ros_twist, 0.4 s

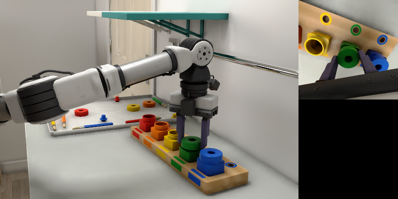R 751 -314 80, 0 0 -100, 62 -79 0, 52. Base. Camera 355 -1025 402, 35 90 -26, 93 -36 1

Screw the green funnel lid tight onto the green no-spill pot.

twist: {linear: {x: 0.000, y: -0.001, z: -0.003}, angular: {x: 0.00, y: 0.00, z: -1.74}}
gripper: {position: 0.049}
cmd_vel: {linear: {x: 0.000, y: 0.000}, angular: {z: 0.000}}
